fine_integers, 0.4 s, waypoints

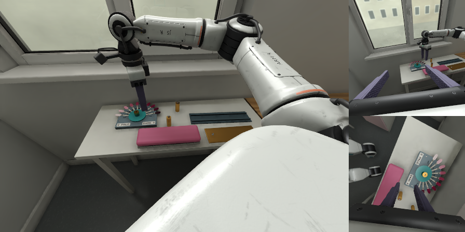R 511 -194 159, 1 0 -100, 95 -31 1, 50. L 327 237 367, 70 -64 -32, -67 -74 2, 128. Base. Head -40 45. Camera 133 -52 466, 55 -45 -71, -64 -77 0
51148,-19371,15943,25414,18375,91,4978,32719,23734,36706,21116,-7962,14971,12800,0,0,0,-6910,7830

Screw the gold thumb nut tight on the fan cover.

50867,-19398,16143,25334,18560,21,4978,32780,23732,36653,21124,-7959,14970,12800,-14,7,-1,-6888,7823
